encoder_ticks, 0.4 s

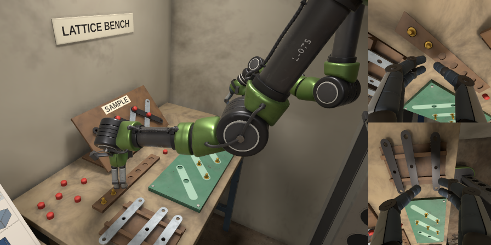R joints 34 -17 111 25 -62 139, 372 -370 119, -1 0 -100, -100 -2 1, 34, tips 0 -26 145, 12 25 146, -12 25 146. L joints 9 14 66 40 -67 102, 567 233 46, -1 -1 -100, 55 -84 0, 14, tips 0 16 145, 12 -15 146, -12 -14 146. Torso joints 816. Base. Camera 119 702 613, 39 -79 -47, -88 -46 5
2438,1849,3316,2329,1338,3630,34,0,-26,145,12,25,146,-12,25,146,2154,2203,2795,2503,1285,3211,14,0,16,145,12,-15,146,-12,-14,146,816,0,0,2048

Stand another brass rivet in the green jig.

2438,1848,3317,2330,1338,3630,34,0,-26,145,12,25,146,-12,25,146,2173,2246,2718,2518,1309,3173,14,0,15,145,12,-15,147,-12,-14,146,816,0,0,2048
